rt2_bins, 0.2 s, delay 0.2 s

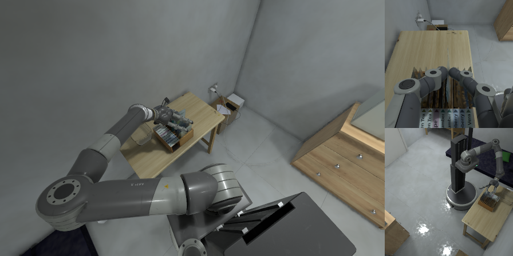R 561 -63 255, 22 -75 -62, -97 -24 -5, 0, tips 0 -13 177, 30 117 163, 0 10 180, -30 118 162. Base. Head -28 55. Camera 4 123 932, 51 -27 -82, -47 -88 0

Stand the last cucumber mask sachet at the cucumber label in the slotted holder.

0 130 123 125 128 128 128 255 128 128 128 128 128 128 128 128 128 128 128 128 128 128 128 128 128
